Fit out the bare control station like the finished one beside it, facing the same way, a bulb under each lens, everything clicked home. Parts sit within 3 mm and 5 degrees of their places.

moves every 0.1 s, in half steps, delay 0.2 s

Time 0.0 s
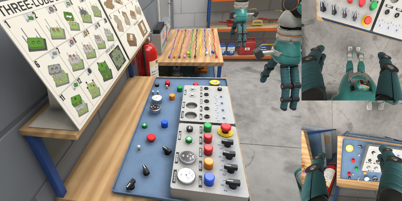C533 R599589516500600500499500400126t500425646i512574647m488574647e671546529 L583582385500600500499500600126t500575645i512426647m488426647e626538325

hold
B504499498
B513497494
B526495488
B538492483
B548490478
B555488475
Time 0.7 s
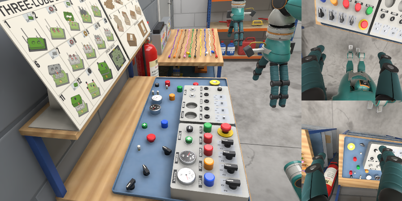C533 R595588521499600500497500400126t500425646i512574647m488574647e668546531 L575582389500600501502499600126t500575645i512426647m488426647e619538328

B559487473
B560487472
B557487473
B552488475
B545490479
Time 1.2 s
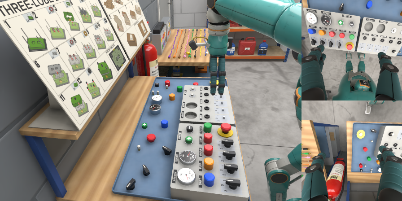C533 R575589539500600500487500401126t500425646i512574647m488574647e650546541 L542583411500600500512500599126t500575645i512426647m488426647e582538344

B535493484
B522495490
B510498495
hold
hold
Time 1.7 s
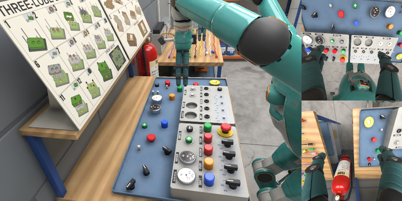C533 R564589552500600500481500402126t500425646i512574647m488574647e638546551 L523583426501600500518500598126t500575645i512426647m488426647e556538359

hold
hold
hold
hold
hold
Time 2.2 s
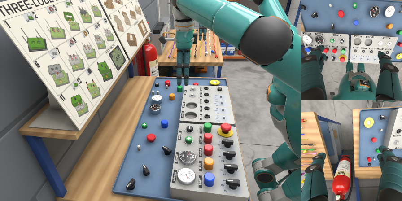C533 R565589552500600500480500402126t500425646i512574647m488574647e638546551 L524583426500600500518500598126t500575645i512426647m488426647e555538359

hold
R501500502
R503498505
R502496508499500503500
R504494511499500505500
R507494515499498505500
R507494519499498505500e514510508
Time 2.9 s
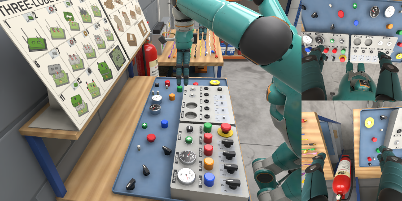C533 R565588553499600500480500402126t500425646i512574647m488574647e638546551 L524582426500600500518500598126t500575645i512426647m488426647e555538359

R508494521500498507500e517510509
R508494521498498508500e515518514
R508494521498496508500e514522515
R506496522498496508500e512526516
R503500521498494508500e510532517
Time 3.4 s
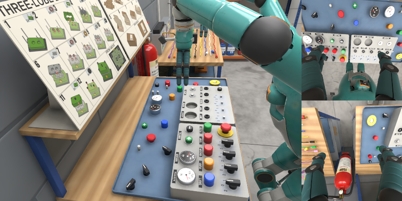C533 R567586558492600498482497402126t500425646i512574647m488574647e643551555 L524582426500600500518500598126t500575645i512426647m488426647e555538359

R501502521498492508500e505530516
R497502518496492509500e503534517
R494502513497490511500e497538518
R487506510497488511500e490542518
R481508504498486508500e483538515
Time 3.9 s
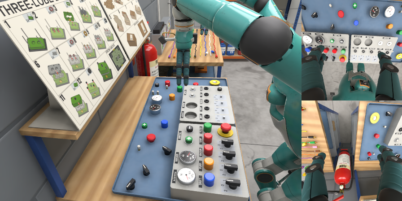C533 R567586564484599495489493401126t500425646i512574647m488574647e645559559 L524582426500600500518500598126t500575645i512426647m488426647e555538359

R477508500498484508500e477536512
R469508491496482509500e467538511
R461516486497482507500e458538509
R451520476496482505500e451532504
R439530464492480502500e439530499
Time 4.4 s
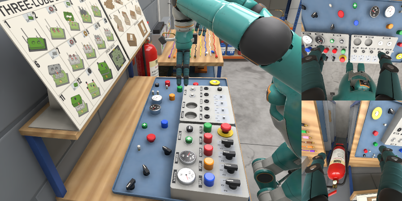C533 R561588564476596489504490401126t500425646i512574647m488574647e639570563 L524583426500600500518500598126t500575645i512426647m488426647e555538359

R428538450490478499500e426530493
R423544437491478496500e422524486
R423546425493478492500e417520482
R425544417495480491500e416512473
R430542411498480492500e420504468
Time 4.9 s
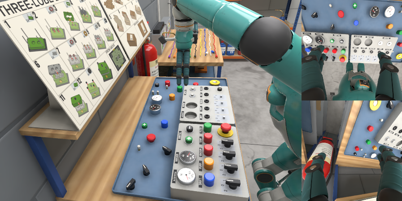C533 R544597552479595478524483404126t500425646i512574647m488574647e621579562 L524582426500600500518500598126t500575645i512426647m488426647e555538359

R438536411502480492500e425494464
R443526413505480492500e428488457
R451520415508482493500e437484456
R456516419509482495500e439478453
R463514427511484496500e443478452
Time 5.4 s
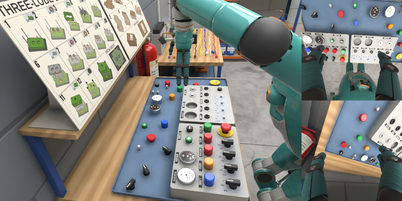C533 R525607528493596474541480411126t500425646i512574647m488574647e598579553 L524582426500600500518500598126t500575645i512426647m488426647e555538359

R467502433513486499500e454468455
R474508441515488498500e460474456
R478498448513488499500e466472459
R480496456514490501500e474472460 Le503494501
R484498465514492501500e478474464
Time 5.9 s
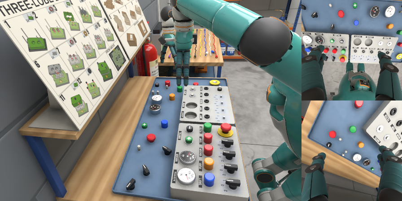C533 R515611509500599486553488416126t500425646i512574647m488574647e584572540 L524583426500600500518500598126t500575645i512426647m488426647e555538359

R487498470512494500500e484482470
R488494477508494502500e487480475
R492498484507496500500
R496496489505498501500
R499500494
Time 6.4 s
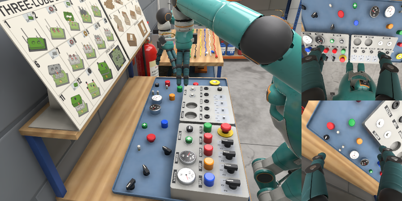C533 R511610499500600497559498419126t500425646i512574647m488574647e578566530 L524583426500600500518500598126t500575645i512426647m488426647e555538359

R499498498
hold
hold
L500498500t500492500i500509500m500509500
L499494498t500488500i500512500m500512500
L496496498t500488500i500511500m500511500
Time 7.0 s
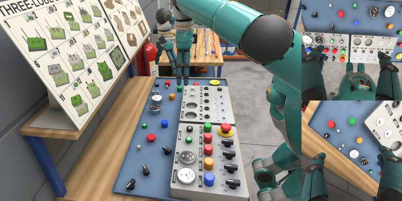C533 R510609498500600500560500420126t500425646i512574647m488574647e577565529 L524582426500600500518500598126t500575645i512426647m488426647e555537359

L493498497t500491499i500511499m500511499
L490500495t500493500i500511500m500511500
L487500494t500494500i500511500m500511500
L483502491t500494500i500512500m500512500
L479502489t500493500i500512500m500512500
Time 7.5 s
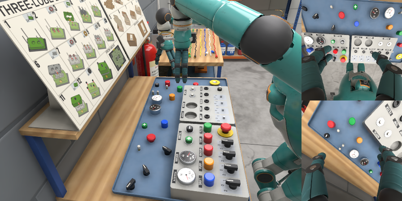C533 R510609498500600500560500420126t500425646i512574647m488574647e577565529 L522582425500600500518500598097t500559646i512445647m488445647e555537359

L477506488t500493500i500512500m500512500
L474510488t500492500i500512500m500512500
L473520486t500492500i500512500m500512500
L472528484t500491500i500512500m500512500
L472534484t500491500i500512500m500512500
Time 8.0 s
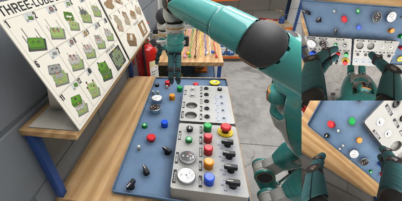C533 R510609498500600500560500420126t500425646i512574647m488574647e577565529 L516584422500600500518500598070t500549646i512462647m488462647e554539359

L472538484t500491500i500512500m500512500
L470540485t500489500i500512500m500512500
L470540485t500488500i500511500m500511500
L472540484t500488500i500506500m500506500
L472540484t500487500i500504500m500504500
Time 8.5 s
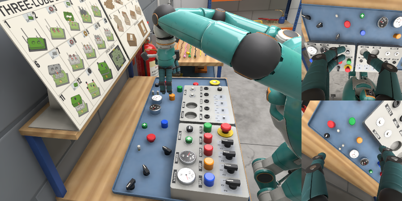C533 R510609498500600500560500420126t500425646i512574647m488574647e577565529 L507594418500600500518500598040t500536646i512478647m488478647e551545357

L470540485t500487500
L470540485t500491497i500508497m500508497
L472540484t500497500i500501500m500501500
L472540484t500498500
L470540485i500497501m500497501
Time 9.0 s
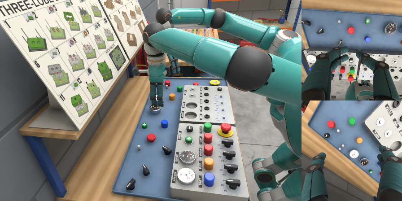C533 R510609498500600500560500420126t500425646i512574647m488574647e577565529 L499605414500600500518500598015t500518645i512486646m488486646e547551356

L470538485
L472540484
L473540486
L471540487
L470540485
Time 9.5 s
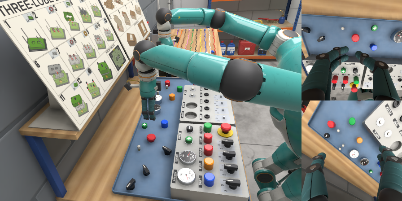C533 R510609498500600500560500420126t500425646i512574647m488574647e577565529 L491616409500600501518499598016t500517645i512484646m488484646e545558356

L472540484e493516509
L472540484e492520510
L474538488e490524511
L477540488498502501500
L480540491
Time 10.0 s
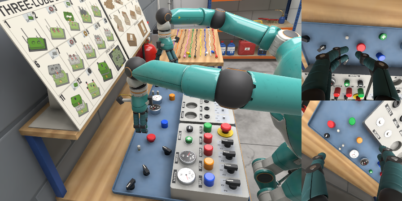C533 R510609498500600500560500420126t500425646i512574647m488574647e577565529 L483627405500600501518499598016t500517645i512484646m488484646e542564359

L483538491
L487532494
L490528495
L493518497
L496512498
